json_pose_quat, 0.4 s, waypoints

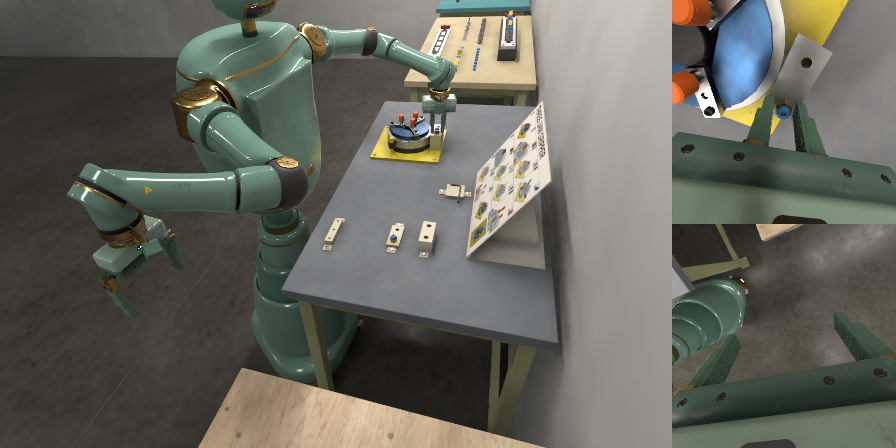R 162 -579 274, 0 0 -100, 0 -100 0, 110. L 394 495 88, -1 -1 -100, 94 35 -1, 24. Base. Camera 732 -873 805, -40 67 -63, 89 44 -10
{"right": {"position": [0.162, -0.579, 0.274], "rotation": [0.000, 1.000, 0.000, 0.000], "gripper": 0.110}, "left": {"position": [0.394, 0.495, 0.088], "rotation": [0.001, 0.571, 0.821, -0.005], "gripper": 0.024}, "base": [0.000, 0.000, 0.000]}

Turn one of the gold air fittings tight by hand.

{"left": {"position": [0.394, 0.495, 0.087], "rotation": [0.001, 0.768, 0.641, -0.005], "gripper": 0.000}}
